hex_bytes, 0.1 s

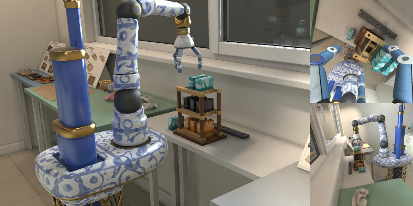R 124 312 1675, 3 100 -2, 56 -4 -83, 112, tips 0 -63 147, 55 32 147, -56 32 147. Base. Camera 627, -1 27 96, 100 5 0

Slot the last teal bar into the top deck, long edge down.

7E47058BE80080080041580081D8007D77DC8028337E1802800800800
